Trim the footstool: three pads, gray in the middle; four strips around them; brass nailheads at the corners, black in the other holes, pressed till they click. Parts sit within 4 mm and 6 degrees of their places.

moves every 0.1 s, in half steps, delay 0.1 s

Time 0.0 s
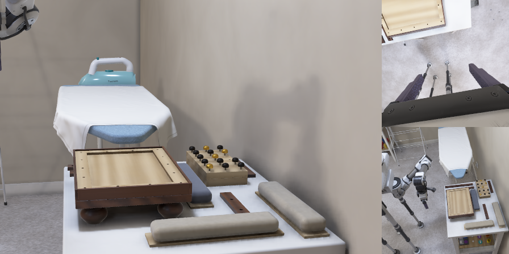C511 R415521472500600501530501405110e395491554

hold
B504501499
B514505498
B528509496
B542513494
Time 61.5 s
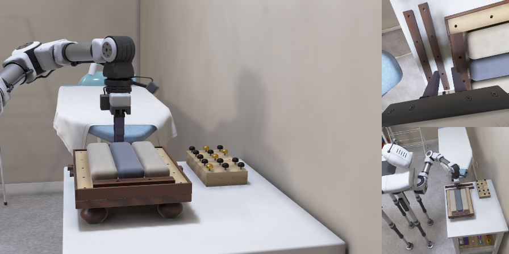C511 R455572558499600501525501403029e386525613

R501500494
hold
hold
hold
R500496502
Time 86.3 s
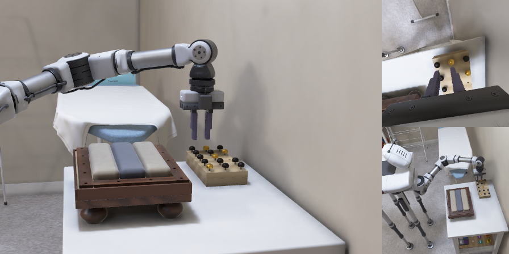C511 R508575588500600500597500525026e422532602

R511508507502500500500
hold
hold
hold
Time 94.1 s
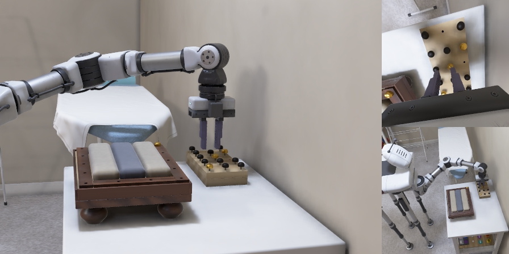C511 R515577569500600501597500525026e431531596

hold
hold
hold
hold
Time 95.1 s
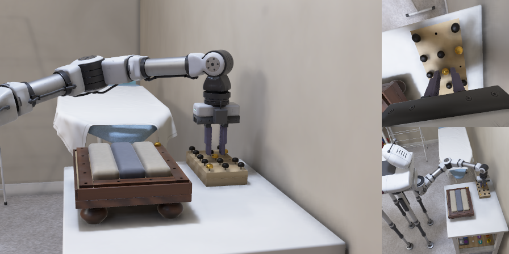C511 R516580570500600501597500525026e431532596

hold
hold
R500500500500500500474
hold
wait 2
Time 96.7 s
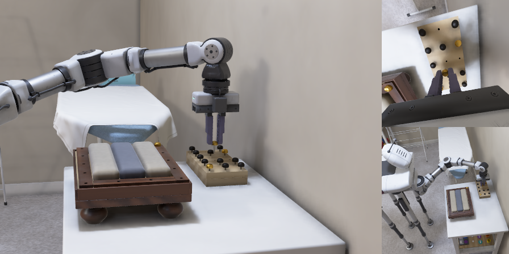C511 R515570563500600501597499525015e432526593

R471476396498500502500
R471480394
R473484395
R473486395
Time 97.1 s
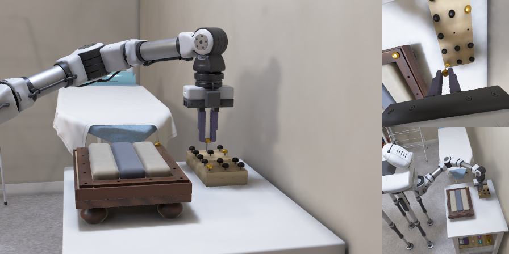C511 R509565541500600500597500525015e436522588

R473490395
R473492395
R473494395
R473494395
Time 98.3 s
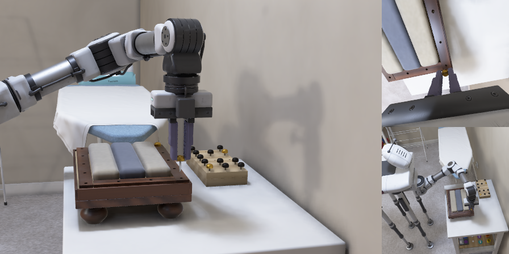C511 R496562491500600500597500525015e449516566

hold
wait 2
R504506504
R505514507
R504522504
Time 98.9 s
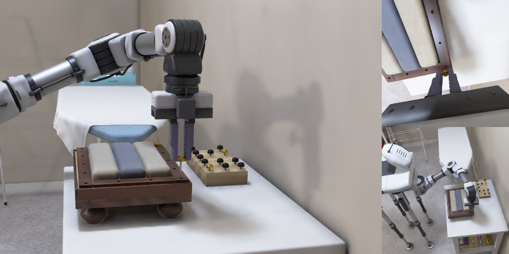C511 R497563491500600500597500525015e449517566

R500526500
R500526500
R500524500
R500522500
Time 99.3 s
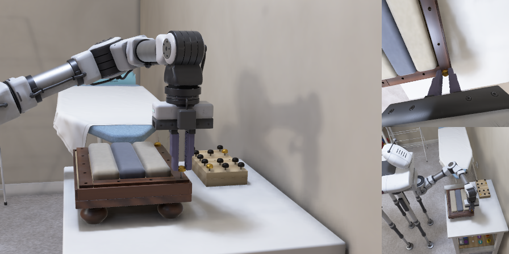C511 R497568491500600500597500525015e450519567

R498520500
R500512500
hold
hold
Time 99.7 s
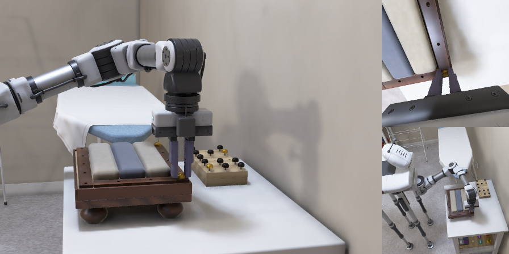C511 R497571491500600500597500525015e450521567

R500522500
R500536500
R500538502
R500530502
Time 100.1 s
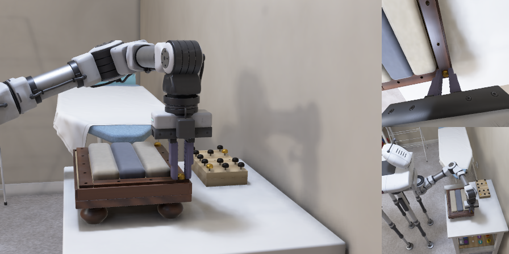C511 R497572491501600500597499525016e450521567

R500516502
R500500502502500502510
R500496502
hold
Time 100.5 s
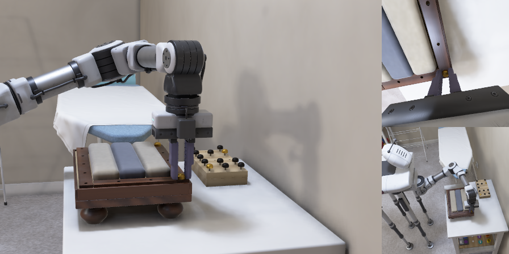C511 R497572491499600500597500525016e450521567

hold
hold
hold
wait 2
R500488500
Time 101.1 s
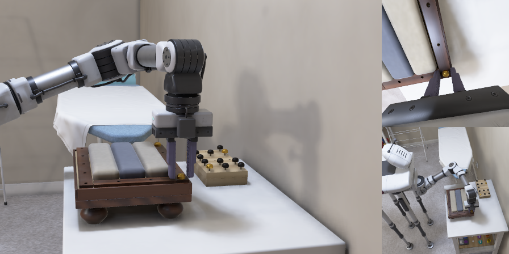C511 R497571491500600501597500525026e450521567

R502474500
R502468502
R501472508
R509482529
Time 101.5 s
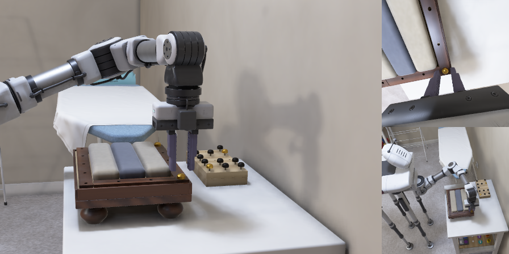C511 R497566492500600501597500525026e449518567

R516490554
R522502579
R526512593
R529522602
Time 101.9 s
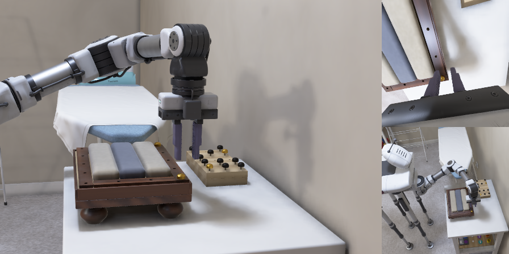C511 R501565505500600500597500525026e445519575

R531528604
R531532604
R529532602
R529532600500500498500
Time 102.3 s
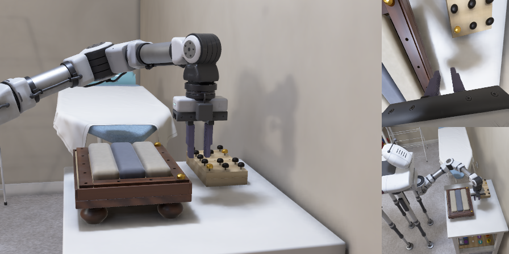C511 R507571527499600500597501525026e439525585

R526532593
R521528571
R513520544
R506512521502500500500
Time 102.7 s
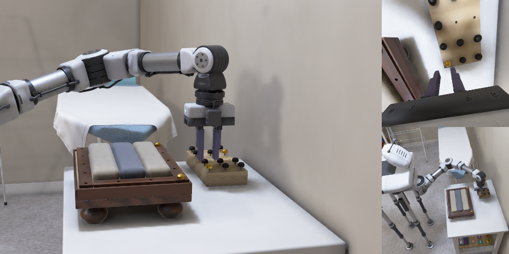C511 R512577544500600500597500525026e436529591

hold
hold
hold
hold
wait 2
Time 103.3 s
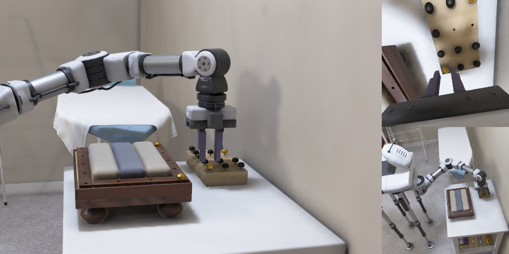C511 R512578546500600501597500525026e435529591

R500510498
R500518498
R500518498
R500512500
hold
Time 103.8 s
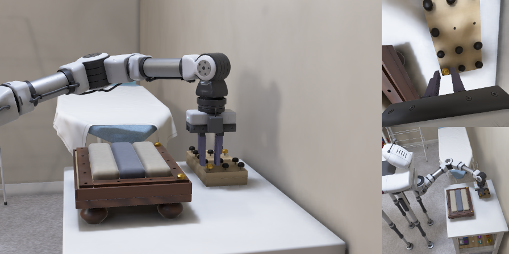C511 R512581545500600501597500525026e436530591

hold
R500500500500500500474
hold
hold
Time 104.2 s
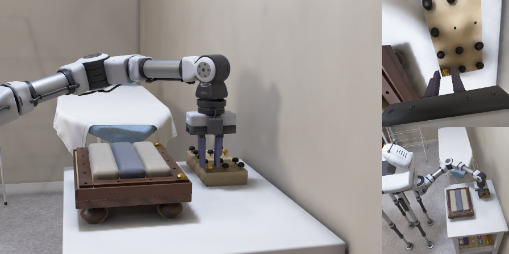C511 R512581546500600501597500525023e436530591

hold
hold
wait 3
R500480500
R498458500
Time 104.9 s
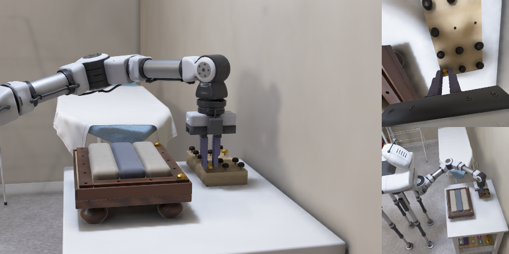C511 R512581546500600501597500525015e436530591

R492446499
R480448500
R462452500
R442452500
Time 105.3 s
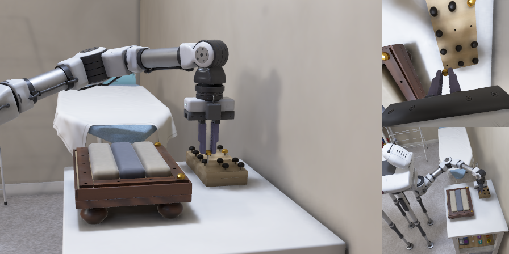C511 R509570545500600501597500525015e432524592

R420456499
R404460498
R394466499
R388470498e427490540
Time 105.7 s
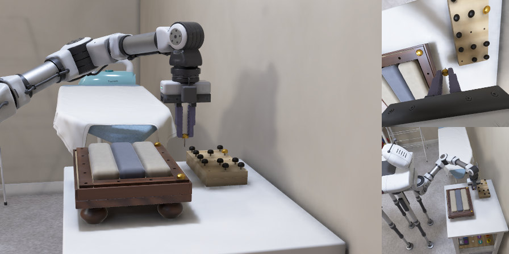C511 R491561545501600501597499525015e419519599

R386478498
R388486498
R388492498
R388496498
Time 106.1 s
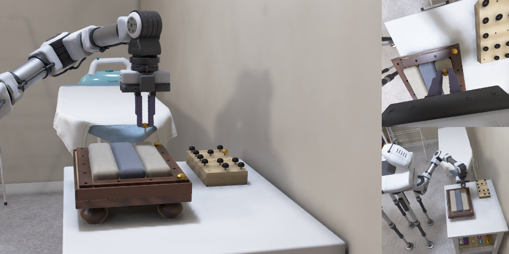C511 R467557544500600501597499525015e403518607

R390502498
R396508499
R412514499
R430516498
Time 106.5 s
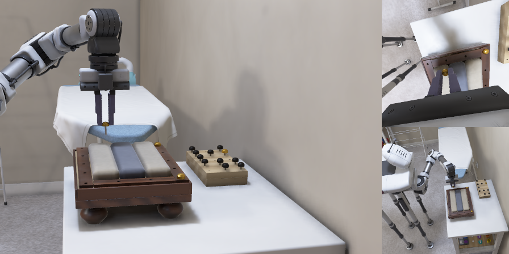C511 R445558544500600501597500525015e388520611

R452518499
R472516499
R486510498
R496504500
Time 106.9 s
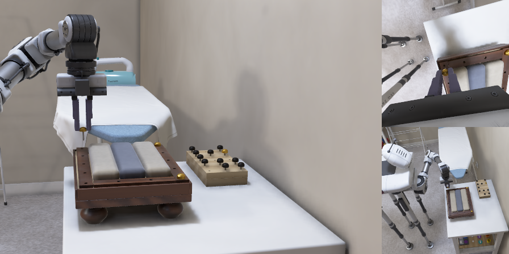C511 R436561543500600501597500525015e383523613

hold
hold
hold
hold
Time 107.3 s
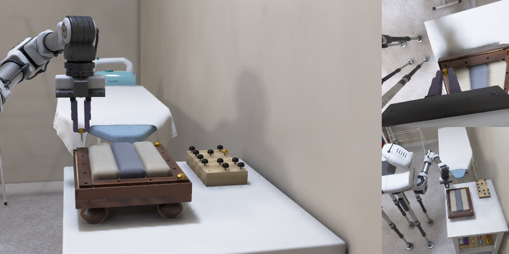C511 R435561543499600501597500525015e383523613

hold
R502506500
R502514498
R498522498
R494528497500500498500
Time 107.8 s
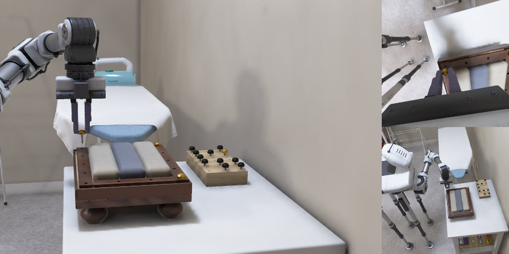C511 R436563543499600501597501525015e383524613

R496528498
R498524500
R500522500
R500520500
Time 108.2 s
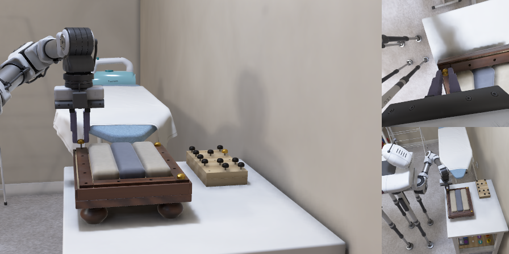C511 R435569543500600501597500525015e383527614

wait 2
R500502500
hold
R500504500
R500514500
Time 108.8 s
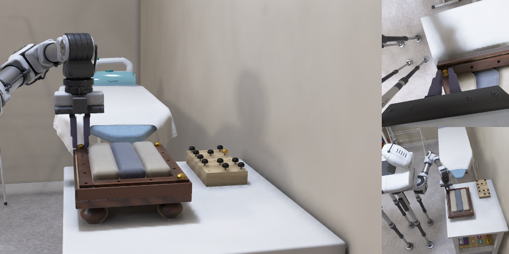C511 R435571543500600501597500525015e383527614

R500524500
R500524500
hold
R500506500
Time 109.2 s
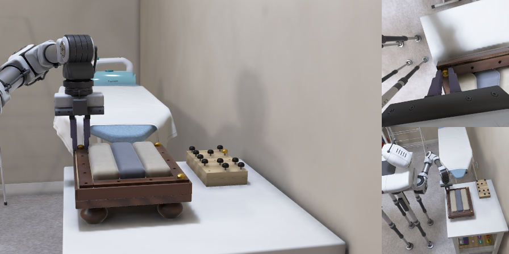C511 R435572543500600501597500525016e383528614

R500496500500500500510
R500494500
R500494500500500500500
hold
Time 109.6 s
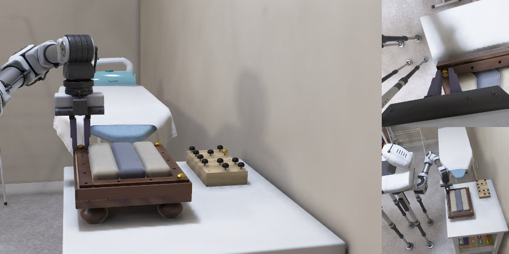C511 R435571543500600501597500525026e383527614

hold
hold
R502486502
R506472503
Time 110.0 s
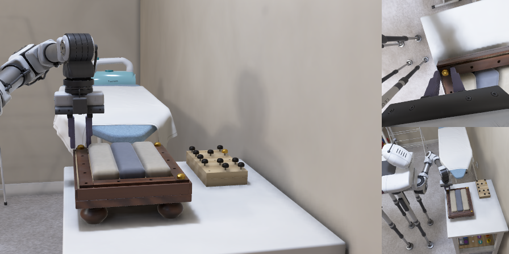C511 R435570543500600501597500525026e383527614

R517468508
R533472514
R554480524
R571488532
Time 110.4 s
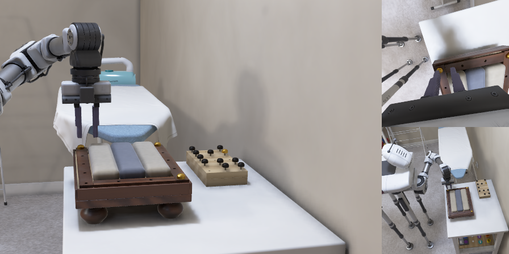C511 R442564546500600501597500525026e386525613

R584496537
R594502540
R600510543
R600514545
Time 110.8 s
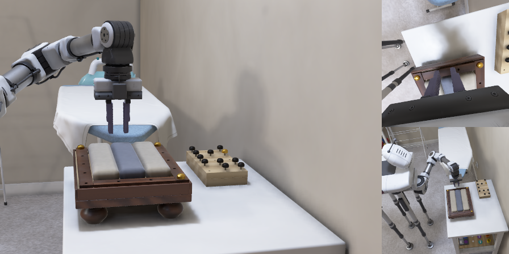C511 R461564555499600500597500525026e396526612

R600516545
R600518543
R600522543
R600524543
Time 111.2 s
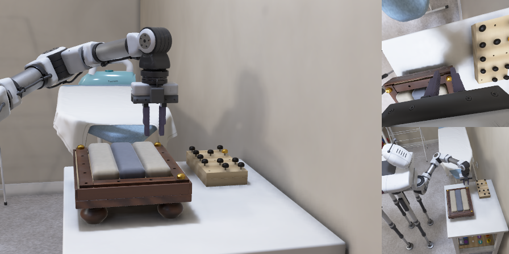C511 R482568564499600500597501525026e407529609

R600524543
R600524543
R600524543
R600522543
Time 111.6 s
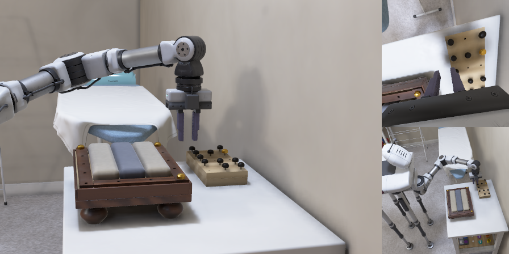C511 R503573574500600500597500525026e421531603

R594520540
R586520537
R563518527
R540512516
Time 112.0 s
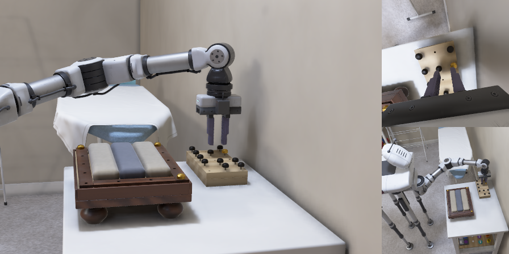C511 R520576581500600500597500525026e433534594

R519506508
hold
R502500500500500500500
R500500500
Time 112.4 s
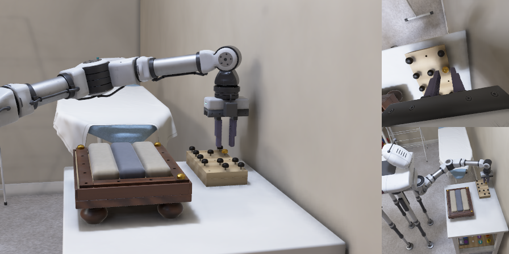C511 R523577583500600500597500525026e435534593

hold
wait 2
R500510500
R500520498
R500520500
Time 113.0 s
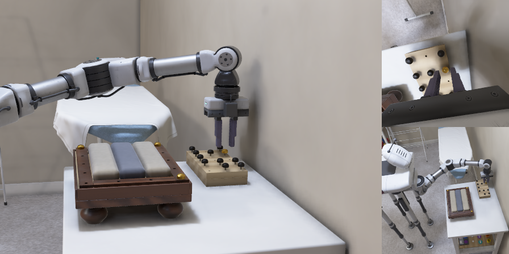C511 R523579582500600500597500525026e435535593

R500514500
hold
hold
R500500500500500500474
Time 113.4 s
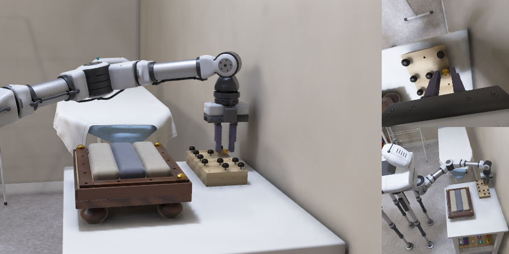C511 R523581582500600500597500525026e435536593

hold
hold
hold
hold
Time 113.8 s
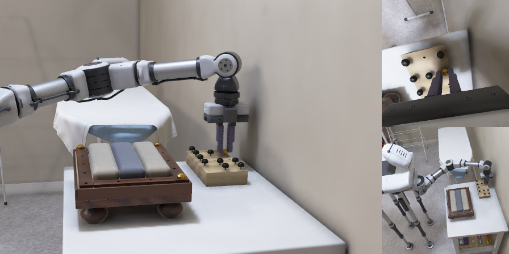C511 R523581582500600500597500525015e435536593

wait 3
R500480500
R500458500
R495450493
R488456483
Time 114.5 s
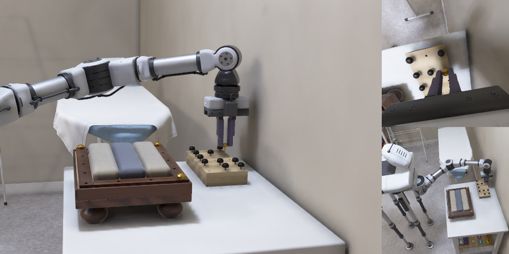C511 R523574582500600500597500525015e435532592

R477462467
R465466452
R453470435
R444474420
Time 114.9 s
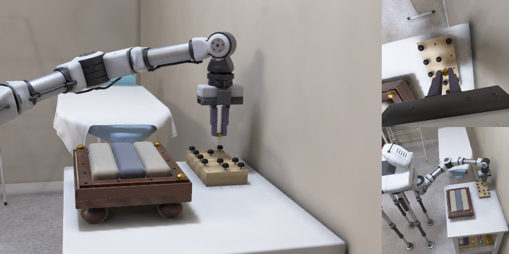C511 R516567572500600501597499525015e431528595

R439478411
R436478407
R436482407
R436482407
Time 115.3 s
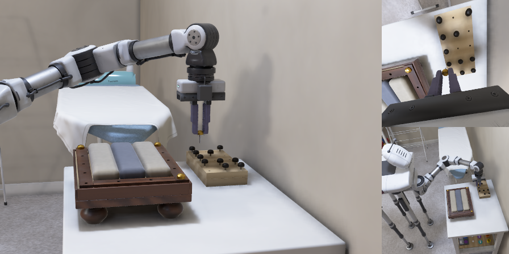C511 R502563553500600501597499525015e427525596

R436484407
R434486406
R436488405
R436488405
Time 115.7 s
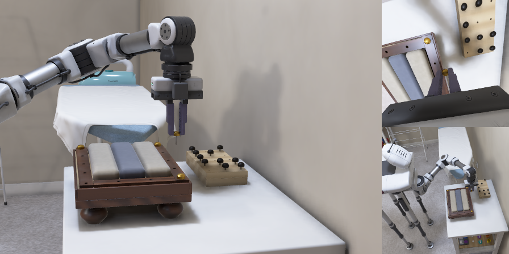C511 R489560533500600501597499525015e427520595

R436488405
R434490406
R434492406
R436494407
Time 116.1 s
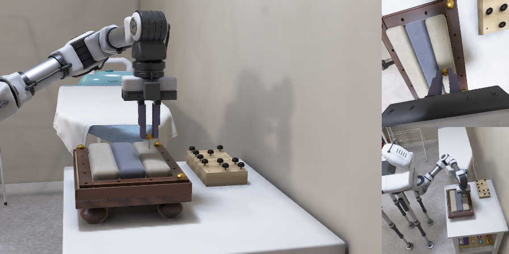C511 R475558513500600501597499525015e431515589

R436498407
R436500407e547504453
R437502409e552510447
R441506415e544500442
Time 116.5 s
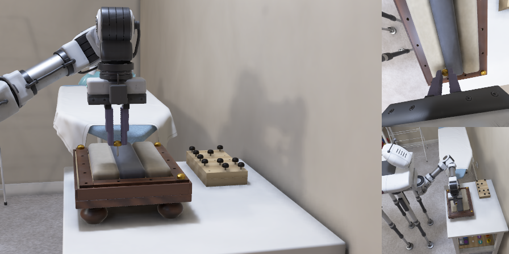C511 R461558493500600501597499525015e440513578

R449510428e544510446
R460514441e541520454
R474520461
R482518476
